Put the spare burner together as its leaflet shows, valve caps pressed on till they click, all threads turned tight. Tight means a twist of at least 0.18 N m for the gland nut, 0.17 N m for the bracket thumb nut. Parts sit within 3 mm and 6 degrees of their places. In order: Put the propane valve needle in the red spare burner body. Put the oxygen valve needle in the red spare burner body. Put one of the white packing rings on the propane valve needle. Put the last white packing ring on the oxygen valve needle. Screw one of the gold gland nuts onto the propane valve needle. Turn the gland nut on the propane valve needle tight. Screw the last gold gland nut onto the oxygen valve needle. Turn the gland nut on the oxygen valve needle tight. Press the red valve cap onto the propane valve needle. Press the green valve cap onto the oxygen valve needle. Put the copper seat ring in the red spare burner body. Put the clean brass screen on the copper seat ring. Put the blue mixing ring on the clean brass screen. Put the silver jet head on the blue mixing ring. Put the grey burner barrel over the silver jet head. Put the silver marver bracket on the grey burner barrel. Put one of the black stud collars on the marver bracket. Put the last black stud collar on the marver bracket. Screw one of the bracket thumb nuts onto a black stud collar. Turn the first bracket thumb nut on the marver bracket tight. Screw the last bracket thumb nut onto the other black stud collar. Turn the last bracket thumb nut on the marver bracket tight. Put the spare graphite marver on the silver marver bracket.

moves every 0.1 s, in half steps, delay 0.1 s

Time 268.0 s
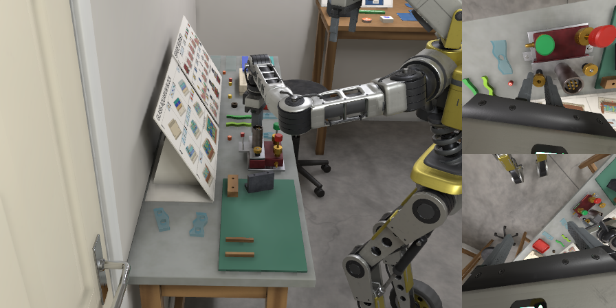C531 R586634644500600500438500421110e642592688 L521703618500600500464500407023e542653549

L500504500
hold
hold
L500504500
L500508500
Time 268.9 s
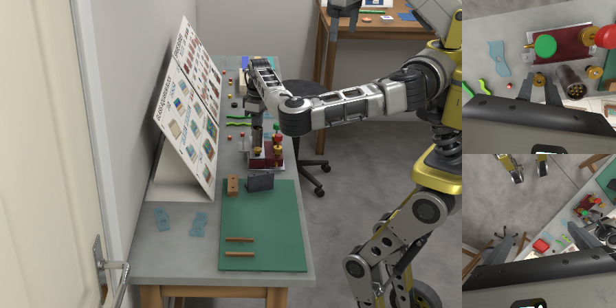C531 R586634644500600500438500421110e642592688 L521706617500600500459500409023e542654548

L501502502500600500500
L501502502500604500500
L501502502502604499500e498492501
L501502502502604499500
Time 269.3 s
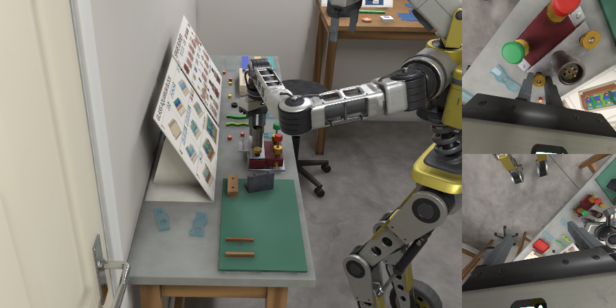C531 R586634644500600500438500421110e641592688 L521706617500600500408500460023e542653548

L501502502500604500500
L503502501500604500500
L501502502500604500500
L501502502500606500500
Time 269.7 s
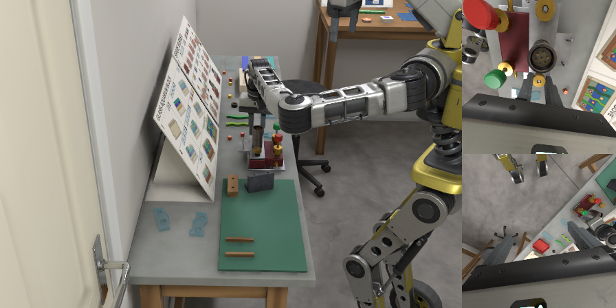C531 R586634644500600500438500421110e642592688 L521706618500600500406500535023e541652548

L501502502500606500500e499492498
L501502502500604500500
L501502502502604499500
L501502502502604499500
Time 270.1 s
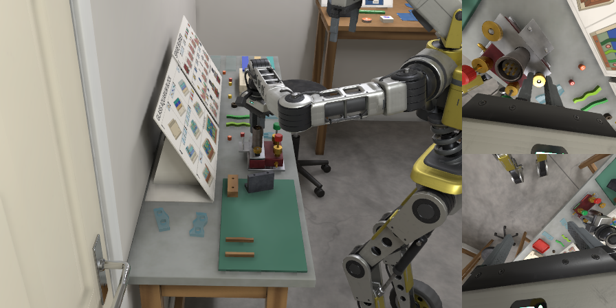C531 R586634644500600500438500421110e642592688 L521706618500600500457500591023e541651548

L501502502500604500500
L501502502500604500500e499494503
L501502502502604499500
L501502502502604499500
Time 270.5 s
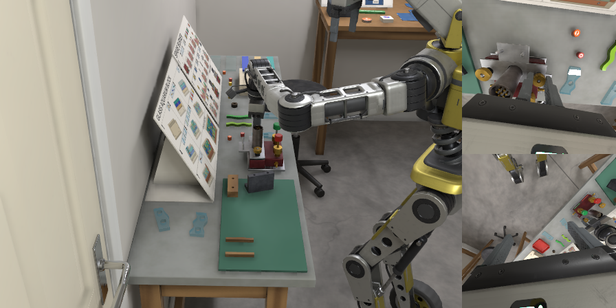C531 R586634644500600500438500421110e642592688 L521706617500600500533500595023e541650548

L501502502500604500500
L501502502500598500500
L501502502502562499500
L501502502502524499500
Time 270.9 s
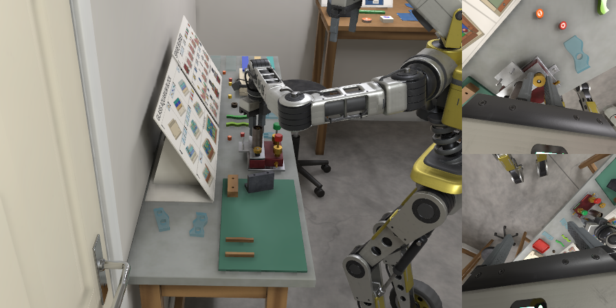C531 R586634644500600500438500421110e642592688 L521706617500600500587500550022e541651548

L501502502500504500500
hold
L501502502500498500510
L501502502500498500509
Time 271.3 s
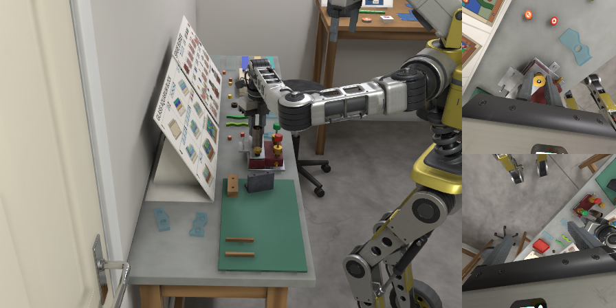C531 R586634644500600500438500421110e642592688 L521706617500600500589500546022e541651548

hold
hold
L500500500500492500500
L500500500500456500500e500494496
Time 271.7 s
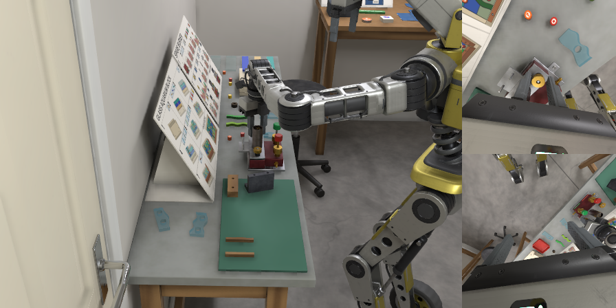C531 R586634644500600500438500421110e642592688 L522707618500600500588500548031e541651548

L500500500500416500500
L499498498500394500500
L499500498500390500500
L500500500500392500500
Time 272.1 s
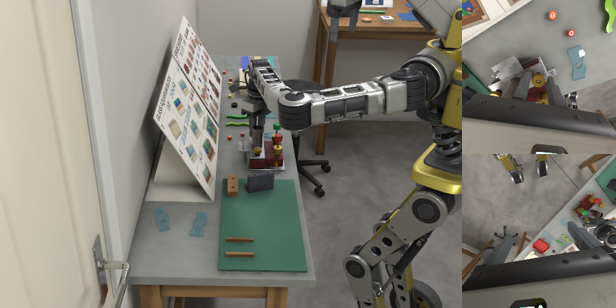C531 R586634644500600500438500421110e642592688 L521706618500600500545500589031e541651548

L500500500500392500500e500500500
L500500500500390500500
L500500500500390500500
L500500500500392500500
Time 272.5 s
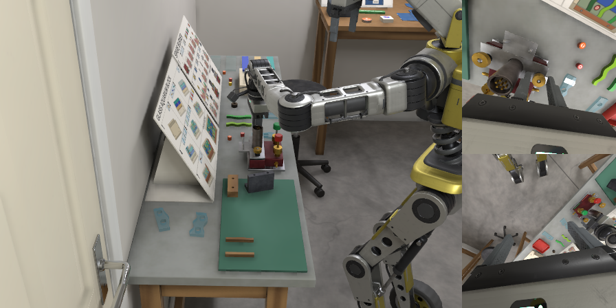C531 R586634644500600500438500421110e642592688 L521706618500600500466500594031e541652548

L500500500500392500500e500500500
L500500500500392500500
L500500500500392500500
L500500500499390498500
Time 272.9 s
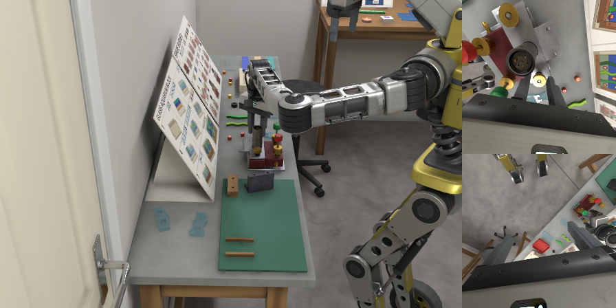C531 R586634644500600500438500421110e642592688 L521706618500600500405500532031e542652548

L500500500499390498500
L500500500500392500500e499498503
L501500502500392500500
L500498500500392500500
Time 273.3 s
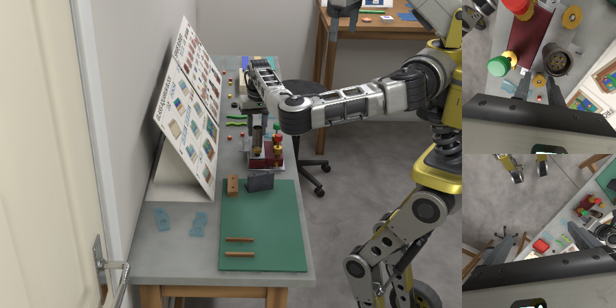C531 R586634644500600500438500421110e642592688 L521706618500600500411500453031e542653548

L500500500500390500500
L500500500500390500500
L502500499500392500500e500500500
L500500500500392500500
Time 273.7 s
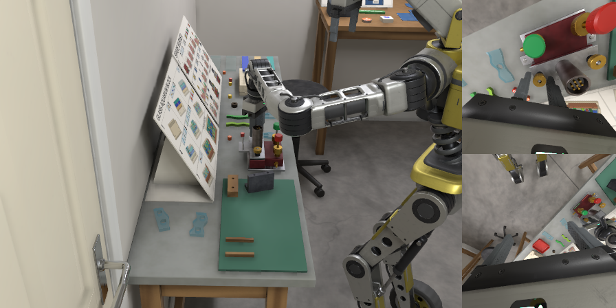C531 R586634644500600500438500421110e642592688 L522706618500600500463500407031e542654548

L500500500500392500500
L500502500499392498500
L500500500500390500500
L500498500500390500500e500500500
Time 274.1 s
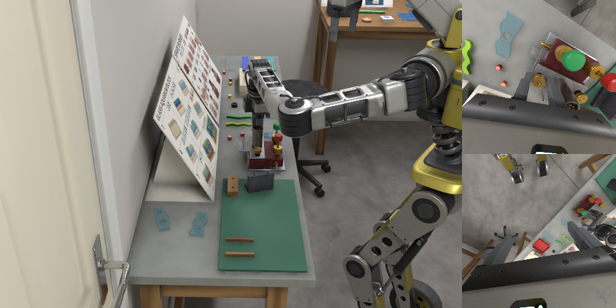C531 R586634644500600500438500421110e642592688 L521706618500600500541500409031e542655549

L500500500500392500500
L500500500500392500500
L500500500500398500500
L500500500500436500500
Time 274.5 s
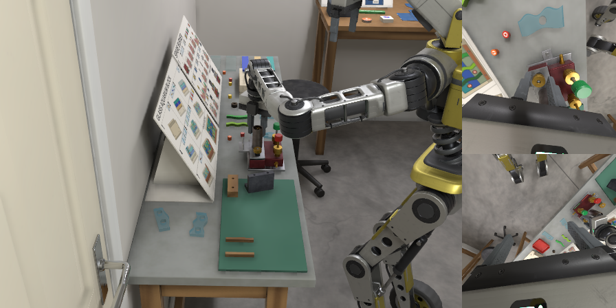C531 R586634644500600500438500421110e642592688 L522706618500600500594500467031e542656549

L500500500500476500500
hold
L500500500500500500468
hold
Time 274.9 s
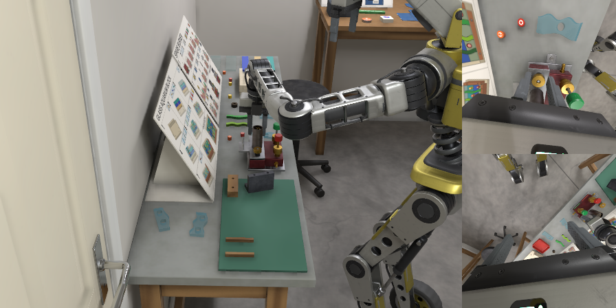C531 R586634644500600500438500421110e642592688 L522706618500600500599500486029e542656549

hold
hold
L502500499500508500500
L502500499500546500500
